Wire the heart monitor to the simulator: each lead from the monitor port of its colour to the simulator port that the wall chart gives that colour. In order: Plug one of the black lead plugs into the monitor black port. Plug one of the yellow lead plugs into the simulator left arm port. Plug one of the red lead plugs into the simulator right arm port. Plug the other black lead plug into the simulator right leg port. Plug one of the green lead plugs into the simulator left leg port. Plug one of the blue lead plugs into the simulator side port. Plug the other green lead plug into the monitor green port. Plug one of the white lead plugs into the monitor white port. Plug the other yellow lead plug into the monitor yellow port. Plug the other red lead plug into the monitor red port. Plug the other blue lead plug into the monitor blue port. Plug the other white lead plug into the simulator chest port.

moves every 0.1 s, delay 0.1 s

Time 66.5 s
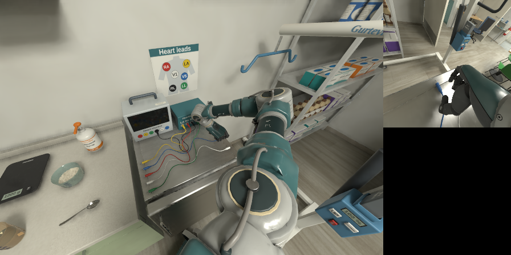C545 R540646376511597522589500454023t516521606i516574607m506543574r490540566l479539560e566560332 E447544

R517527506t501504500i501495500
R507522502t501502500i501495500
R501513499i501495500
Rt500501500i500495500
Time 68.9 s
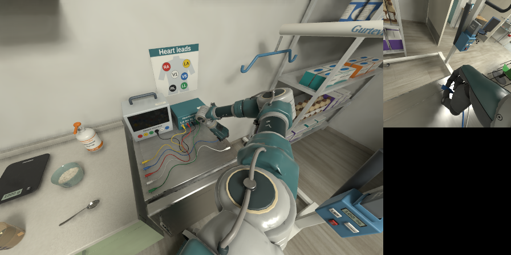C545 R545649379507597522592502460000t518535606i519554608m507543564r490541557l479541552e567560332 E447544

R492485506500484506500
R491489507500483506500
R490492507500483506500m500501500r500501499l500501499
R489494507500483506500
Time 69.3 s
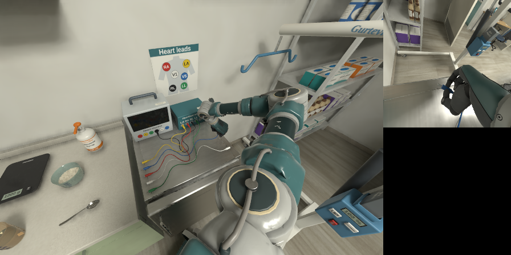C545 R540643383491597521598512486000t518535606i519554608m507544563r490542557l478542552e574557327 E447544

R489496506500483506500
R489498507500483506500e507501495
R489499507500484506500
R489500508499484507500
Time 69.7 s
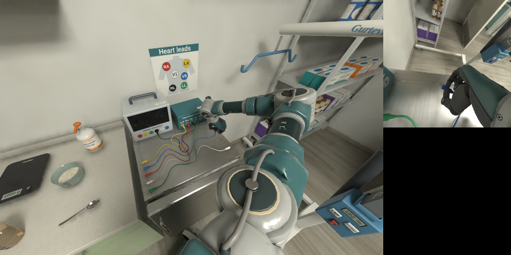C545 R535642386478596517597520510000t518535606i519554608m507545563r490542556l478542551e576556325 E447544

R489502508499483507500
R489505509500483506500
R489508509500484506500
R488511510500484506500
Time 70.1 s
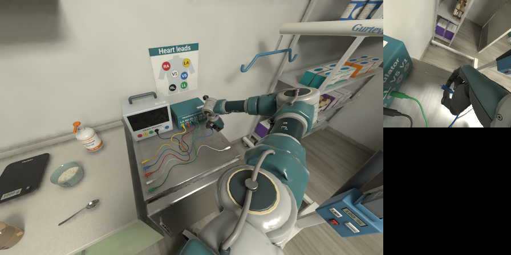C545 R530644390466594509590530532000t518535606i519554608m507545563r490542556l478542551e576555325 E447544

R490511509500487505500
R495506505500493503500
hold
hold
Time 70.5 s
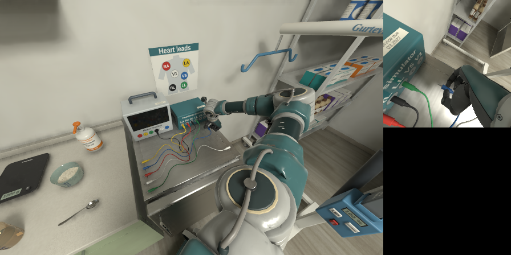C545 R527647393461592504584534543000t518535606i519554608m507545563r490542556l478542551e575556326 E447544

R500498498501500500500
hold
R500499499
hold
hold
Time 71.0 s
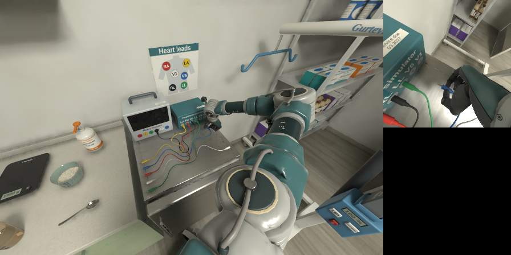C545 R527647393461592504584534543000t518535606i519554608m507545563r490542556l478542551e576556326 E447544

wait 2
R492500516500498500500
R484501533501497501500
R480501538501497501500
R483501532
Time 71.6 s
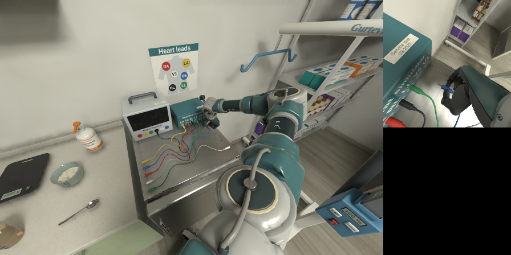C545 R523647402460591504582534545000t518535606i519554608m507545563r490542556l478542551e568559331 E447544

R489499521
R495498510
R499498503
hold
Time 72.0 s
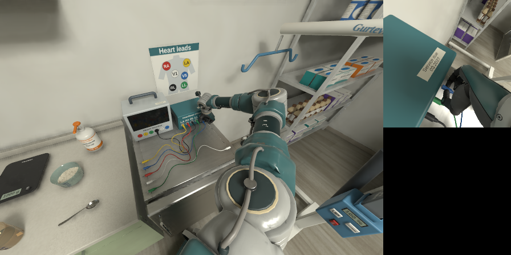C545 R519647410460591503582534546000t518535606i519554608m507545563r490542556l478542551e563561334 E447544

hold
hold
R498499502499503499500t502518489r500501500
R496499505498506499500
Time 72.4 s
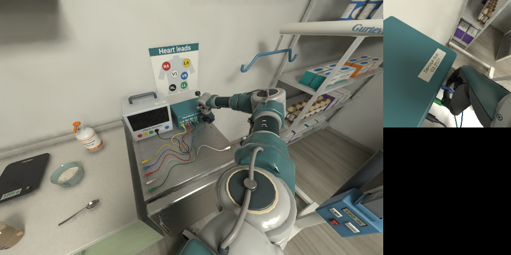C545 R519647410460591504582534546000t517535606i519554608m507545563r490542556l478542551e563561334 E447544

R494499508499506499500t503517490i504482486
R495499508
R496499507i504483486
Rt505516491
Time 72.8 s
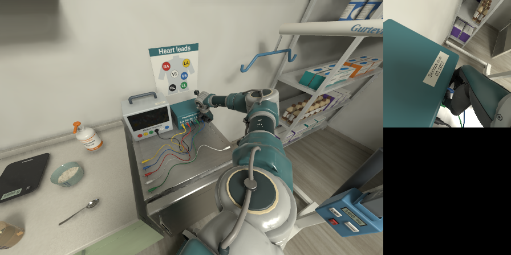C545 R517647413462592504585534540000t515535606i519554608m507545563r490543556l478542551e558562337 E447544

Ri504483487
hold
Rt504512494i503487491
R499500500t501504498i501495497
R500500497t500499500i500501500
R500500497t500498500i500501500
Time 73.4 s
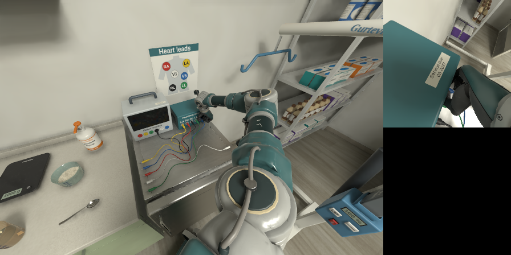C545 R517647414461592505585534541000t515535606i519554608m507545563r490543556l478542551e558563337 E447544

R500498496499500500500t500498500i500502500
R503486490t500497500i500502500
R506475481t500494500i499507499m500499502r500499501l500499501
R502475467t500490502i498514499m500499505r500498504l500500503
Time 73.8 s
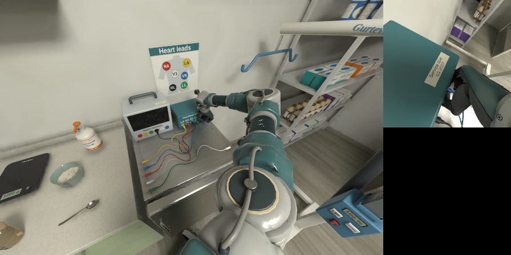C545 R518646411461592504585534540004t515532606i518558609m507545563r490543556l478542551e561561335 E447544

R494484456t501488502i498516499m500498507r500499504l500499504
R484492451500499500500i499511500m500499507r500499507l501498506
R478497451500498500500t501497499m500500506
R475499452501495499500r500499505l500499502
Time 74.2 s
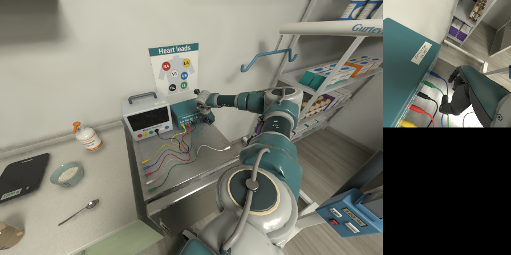C545 R514638393461592505585534541024t516520608i517574608m507543571r490541562l478540556e571557329 E447544

R475500452502493498500r500500502l500500502
R474500452503491498500m500500501r500500502
R473500453503490498500r500500501
R473501454504489497500
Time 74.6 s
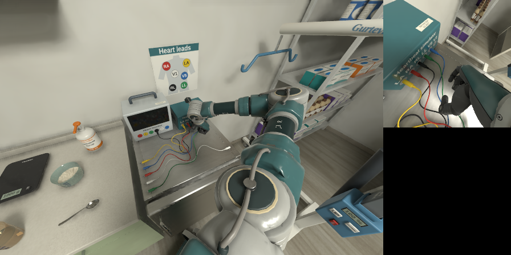C545 R505638376463593504582530549023t516520606i517574608m507544573r490541565l478540559e572557328 E447544

R473501454504488497500i500499500l501499501
R472501453504487497500
R472501453504487497500
R472501454505487497500e476510514
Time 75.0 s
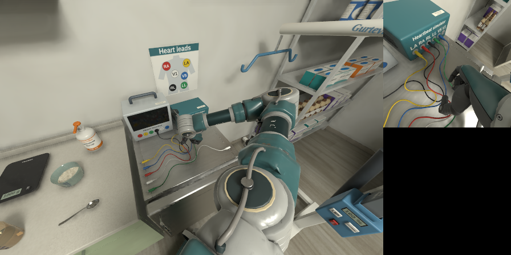C545 R494639357466594504573524564023t516520606i517573608m507543574r490540566l479539560e568559332 E447544

R473501454505486497500e471510514
R472501454505486497500e466513515
R473503453504486496500e460516515
R473503453505487496500
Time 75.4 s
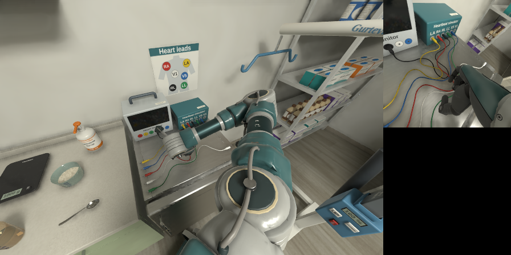C545 R482639339470595504560515579023t516520606i517573608m507543574r490540566l479539560e555564338 E447544

R473503454505487497500
R473504453504488497500
R472505454504488497500e438519503
R472508453503489498500e430510500
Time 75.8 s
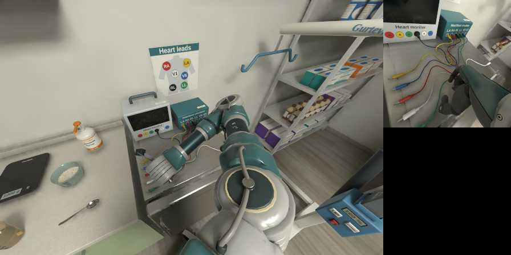C545 R471641320474596506544507589023t516520606i517573608m507543574r490540566l479539560e534573343 E447544

R473509455503491498500e424501495
R476510459503493498500e428499489
R480508465502494498500e440498485
R489505478e466498490
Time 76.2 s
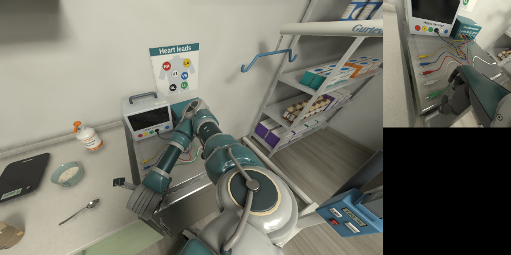C545 R459645300476597507531500595023t516520606i517573608m507543574r490540566l479539560e497576339 E447544

Re490498497
R501500499
hold
R499502500500499500500t500503500i500497500
